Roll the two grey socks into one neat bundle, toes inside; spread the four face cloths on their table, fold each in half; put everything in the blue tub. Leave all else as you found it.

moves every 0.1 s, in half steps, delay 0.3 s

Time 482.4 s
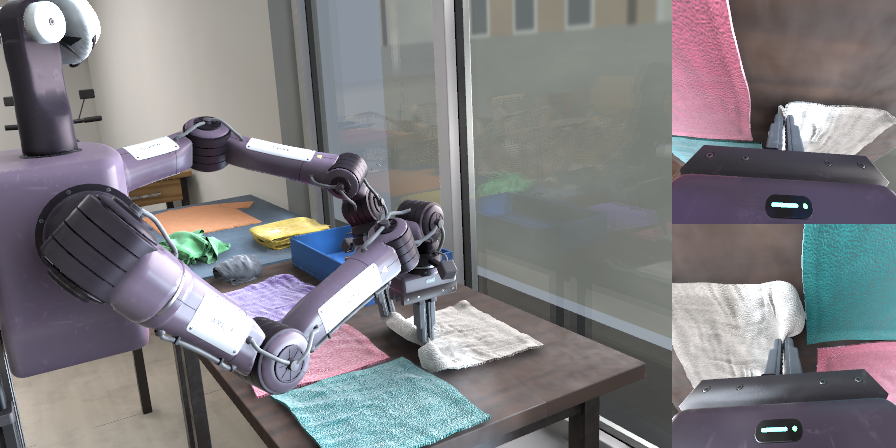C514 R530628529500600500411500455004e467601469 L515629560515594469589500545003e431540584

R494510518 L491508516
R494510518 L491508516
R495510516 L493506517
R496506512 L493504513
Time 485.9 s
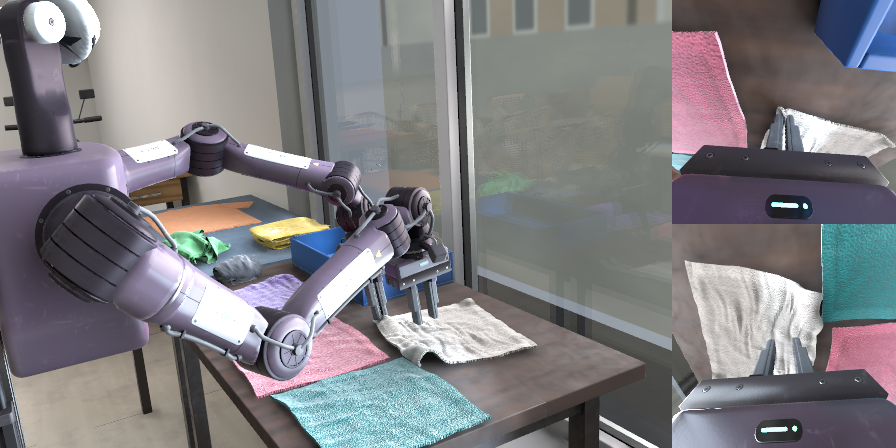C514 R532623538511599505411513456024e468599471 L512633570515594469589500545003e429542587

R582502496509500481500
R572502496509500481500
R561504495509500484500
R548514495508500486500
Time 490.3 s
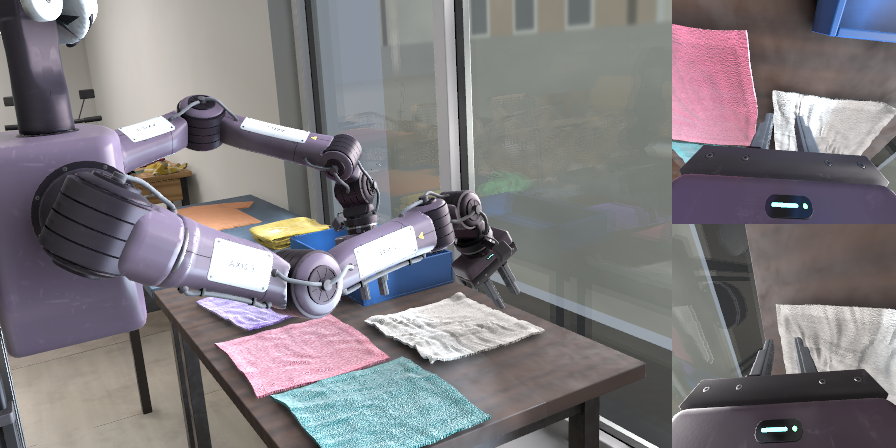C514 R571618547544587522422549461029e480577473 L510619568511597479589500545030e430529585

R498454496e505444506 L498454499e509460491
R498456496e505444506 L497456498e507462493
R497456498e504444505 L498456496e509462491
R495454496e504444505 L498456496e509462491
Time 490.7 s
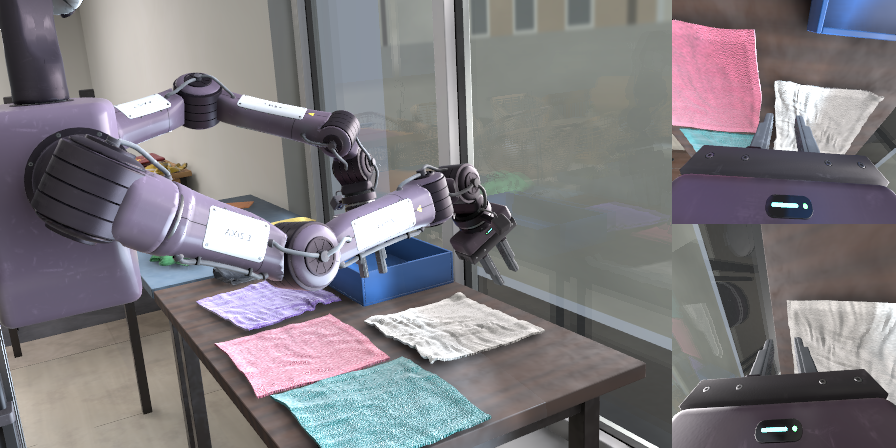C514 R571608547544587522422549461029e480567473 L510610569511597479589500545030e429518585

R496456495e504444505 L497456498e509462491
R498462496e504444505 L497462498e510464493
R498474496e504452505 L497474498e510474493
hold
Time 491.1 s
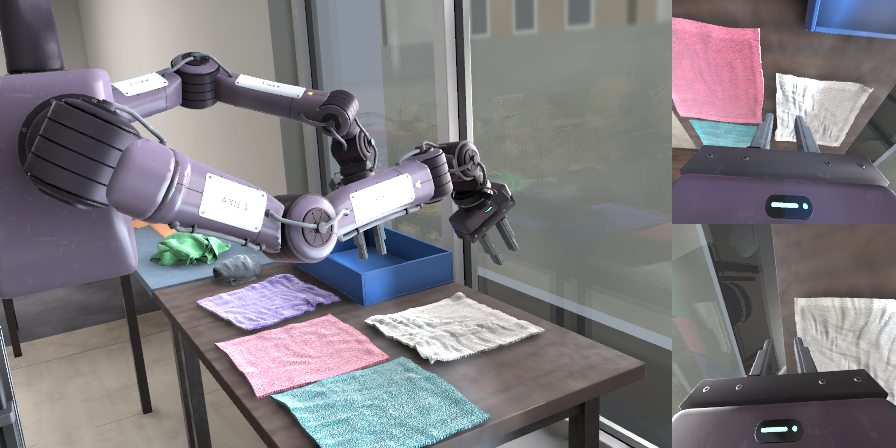C514 R571598547544587522422549461029e480557473 L511600568511597479589500545030e429508585

hold
hold
R497494498500500500500
hold
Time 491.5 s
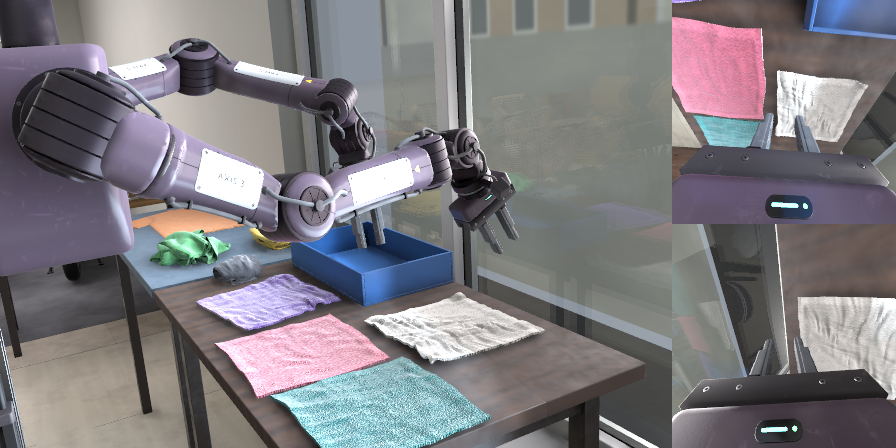C514 R571593547544587522422549461029e480550473 L510595568511597479589500545030e430502585

hold
B497493500
B493480500
R498496489 B488466500
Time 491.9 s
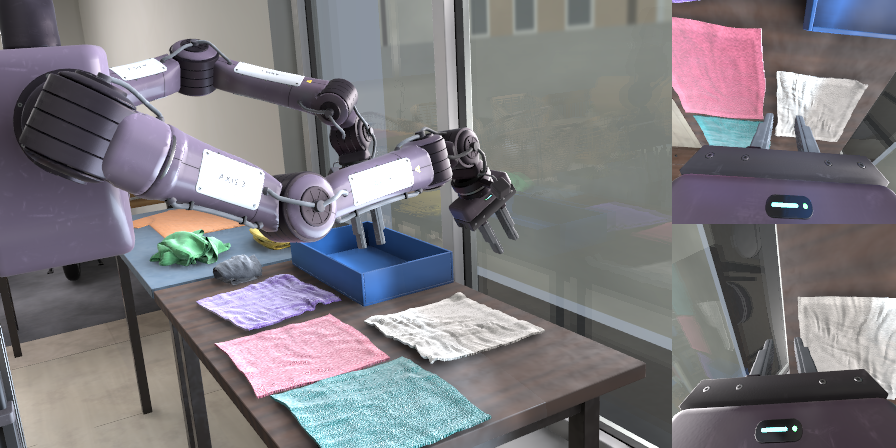C514 R571593547544587522422549461029e480550473 L510594568511597479589500545030e430502585

B483455499
B480449498
L497496493 B480448499
B482452500
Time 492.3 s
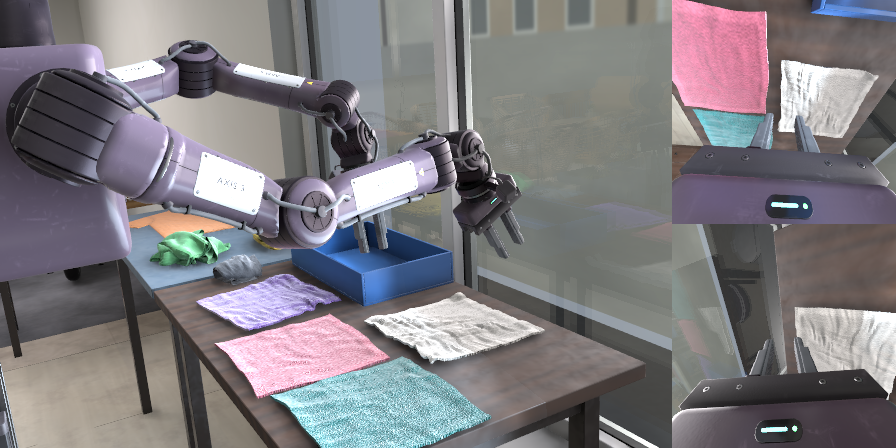C514 R572593541544587521422549460029e481551464 L511595562511597478589500545030e431502577

B486461500
B490473500
B495487500
hold
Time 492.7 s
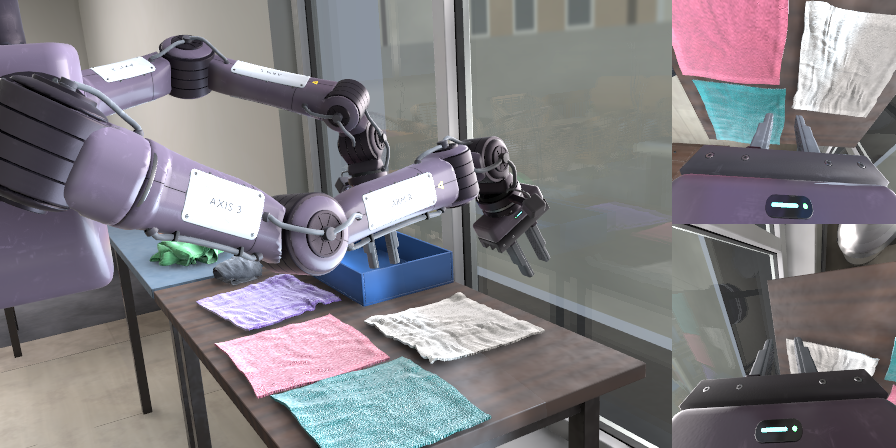C514 R575593511544587522422549461029e484550440 L515594532511597479589499545030e433502552

hold
hold
hold
hold
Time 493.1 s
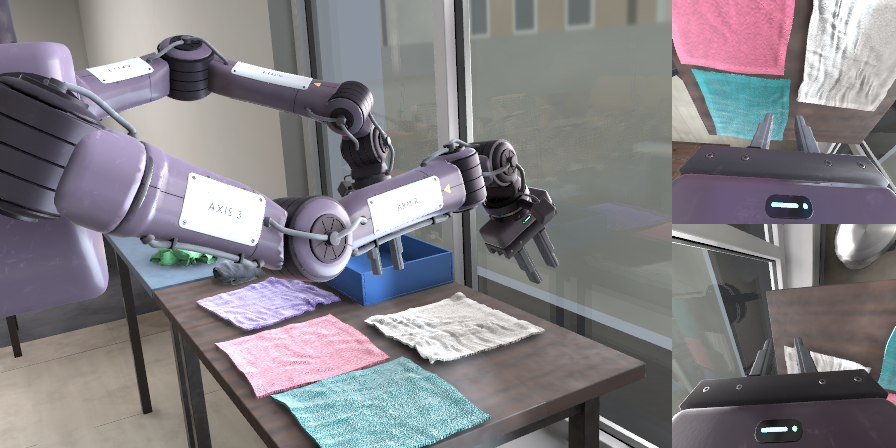C514 R576593506544587522422549461029e485550432 L515594528511597479589500545030e434502544

hold
hold
hold
hold
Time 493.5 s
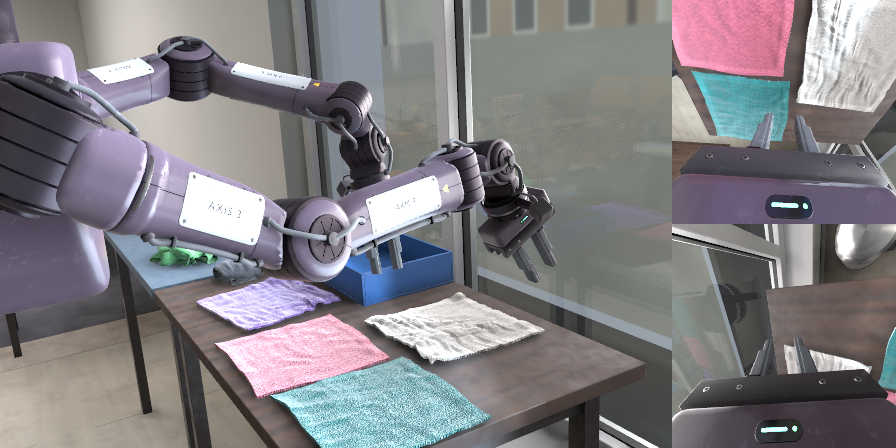C514 R576593506544587522422549461029e485550432 L515594528511597479589499545030e434502545

R467518474498500506503 L497518493502500501500
R440538449495500511500 L499536484506500502500
R434546442493500513500 L499540482508500503500
R438542445493500513504 L499540484508500503503
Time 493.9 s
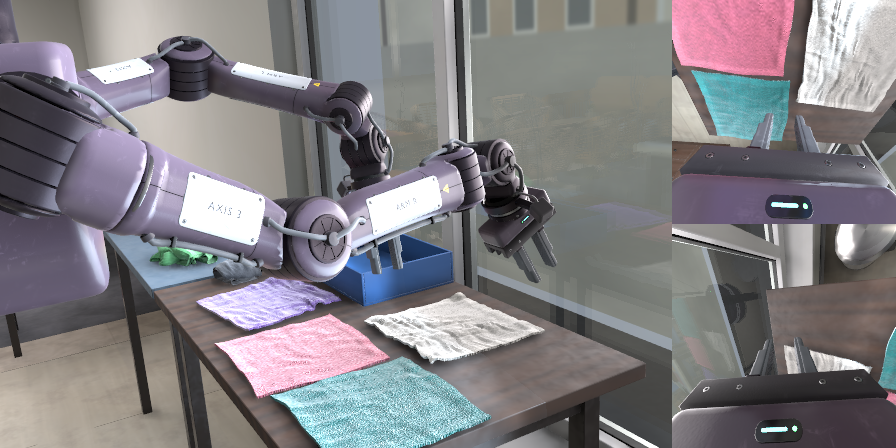C514 R576593506544587522422549461029e485550432 L515594528511597479589500545030e434502545

R440544449492500514500 L499540487506500502500
R442544453492500514500 L498538489506500502500
R447540457494500515500 L498536489506500505500
R451538459495502514500 L498536489508500503504
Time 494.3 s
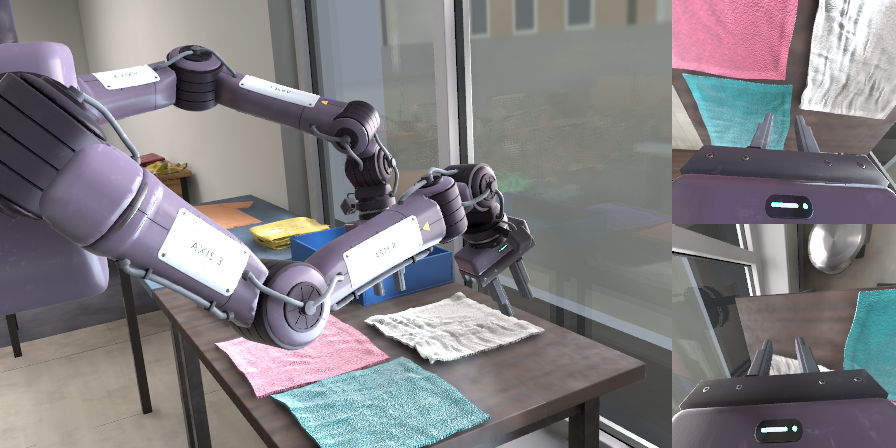C514 R561603494535592517418539459033e477566424 L515604525509598484589500545030e438506542

R455538463493502513500 L499534487506500502500
R459536465492500514503 L498534489506500502500
R464534469492500514500 L497534493508500503500
R466534473493500513500 L497532493506500505500
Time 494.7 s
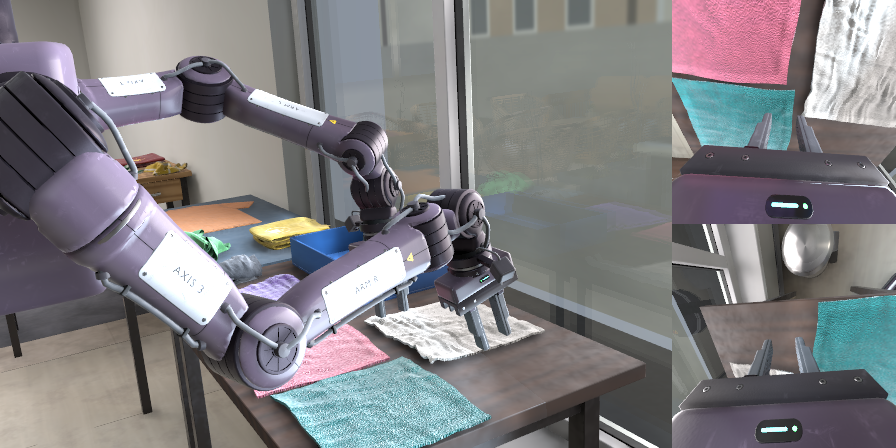C514 R550612485525596513414528458033e470574418 L516613522506599488590500545034e442511537

R470534476493500513500 L499530494505500504500
R474532478493500513500 L497530493506500502503
R477530484495500514500 L497528493508500503500
R482528487495500514500 L498528496508500503500
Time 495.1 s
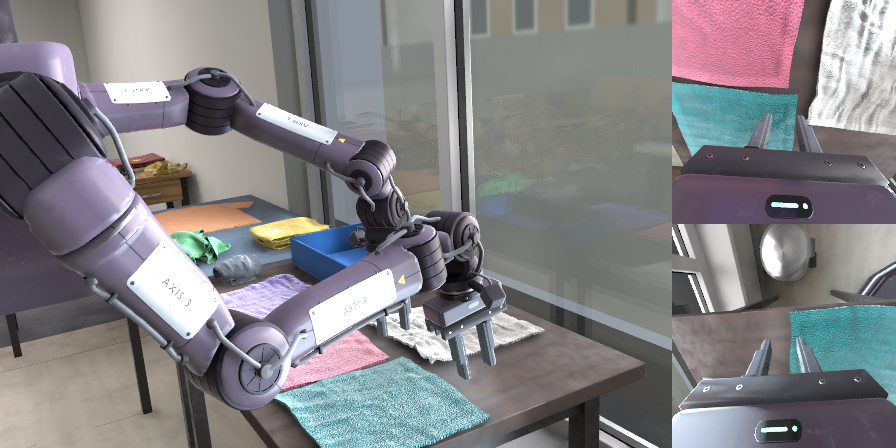C514 R542620479515599507412517456036e466578416 L516621521503600493590500545034e446516532

R489526492492500514500 L497528498506500502500
R492528494493500513503 L497528498506500502500
R495528496497500508500 L498528499
R498528499 L496528499e505538479
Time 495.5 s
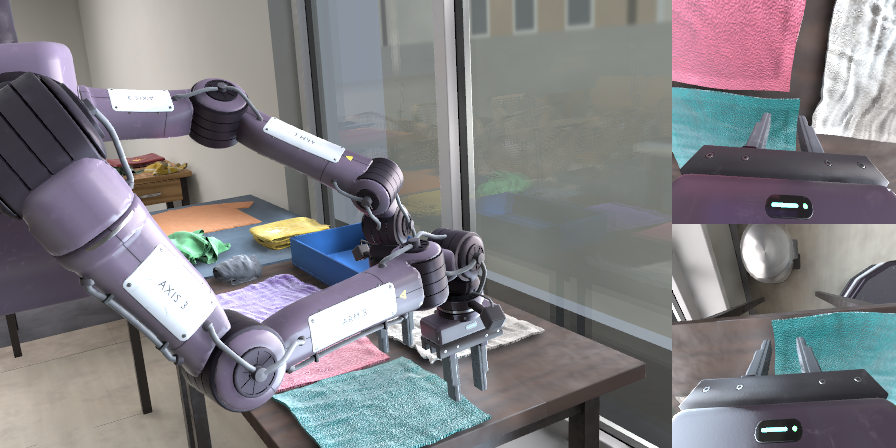C514 R538628476505600503410505456036e465578416 L516628520501600498590500545037e449521527

R498524499 L496522499e504538481
R496516499500500497490 L496516499500500500491e501528481
R494508498 L492508497
R492502494500500500490 L488502496500500500490
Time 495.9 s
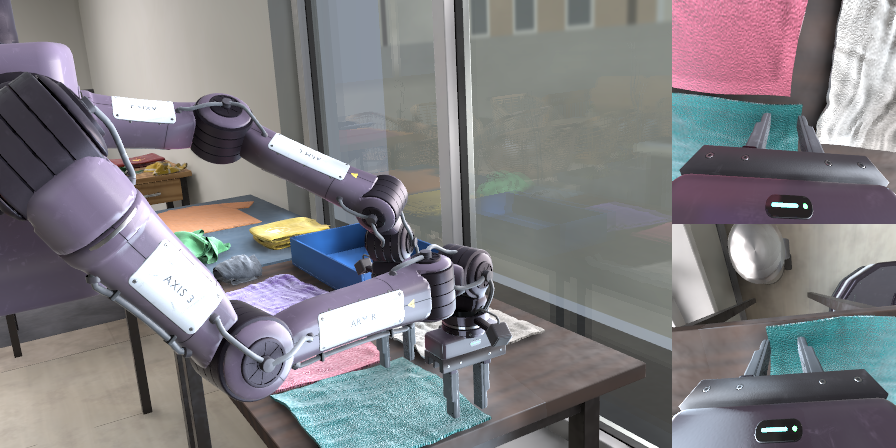C514 R538634475499600500410500456039e467576418 L516634520500600500590500545037e450526523

R487502493 L485504494
R486502492500500500490 L483502493
R486502492500500500490 L485502494500500500490
R490502493500500500491 L486502495500500500490
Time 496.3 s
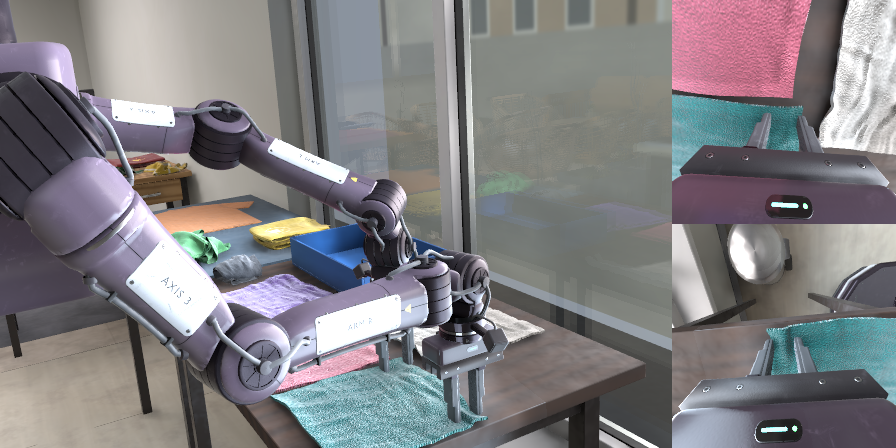C514 R537635475500600500410500456029e466577418 L515635520500600500590500545029e449529522

R494502495 L490502497500500500492
hold
R497502498
R497502498499500502495 L496502499500500500495
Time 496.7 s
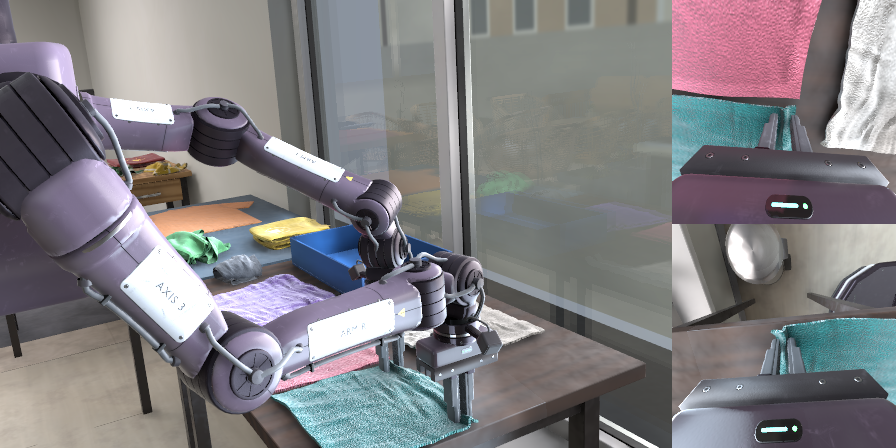C514 R535636474501600500410501456010e464578416 L513635519500600500590500544011e448528525

R497502498499500502495 L496502499500500500495
hold
hold
hold
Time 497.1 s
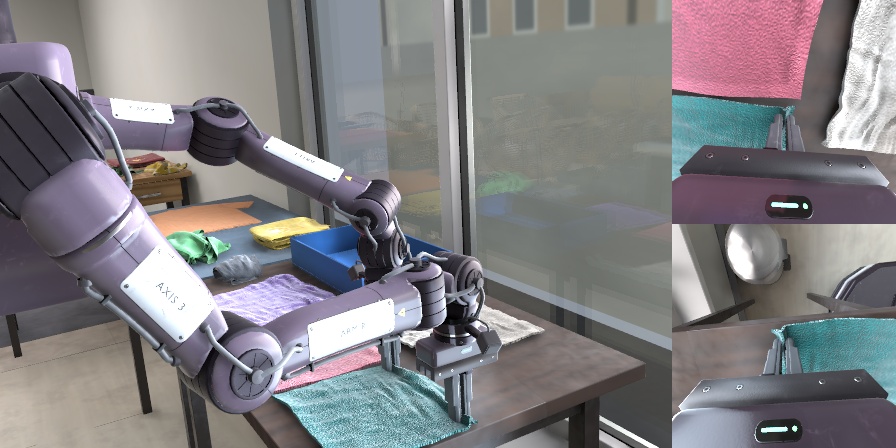C514 R535635474500600500410500456005e464578416 L513635519501600500590500544004e448528526

R497502498500500500490 L496502499502500501490
hold
hold
hold
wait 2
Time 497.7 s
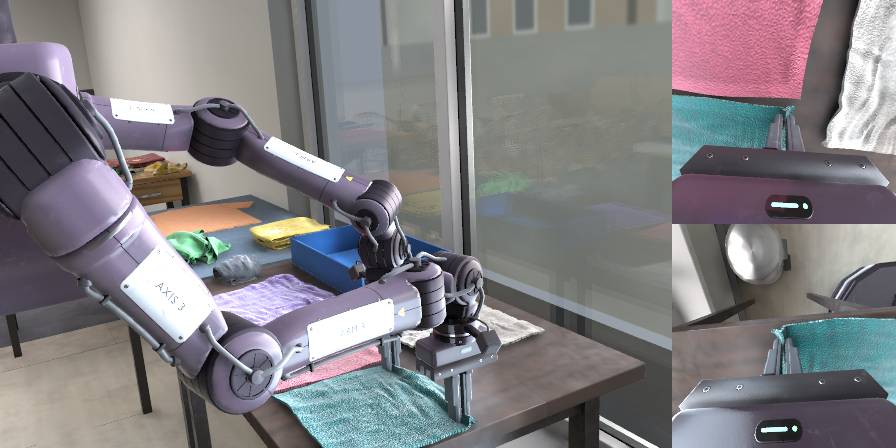C514 R535635474501600500410500456004e464578416 L513635519500600500590500545004e448528525

hold
R490490493 L488488496
R483476490 L481476491
R478468489 L477468491
R475464490 L473464490
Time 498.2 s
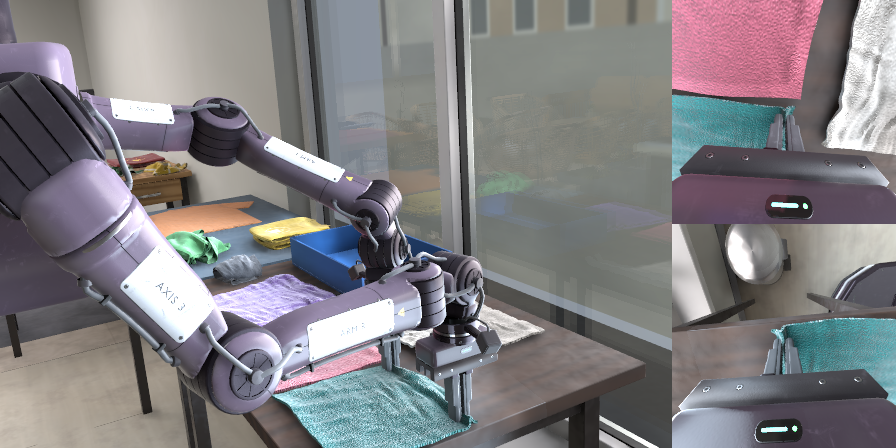C514 R535635474500600500410501456004e464578416 L513635519500600500590500545004e448528525

R471466486 L469464488
R467466484 L467466484
R464468481 L463466483
R460470481 L460468481
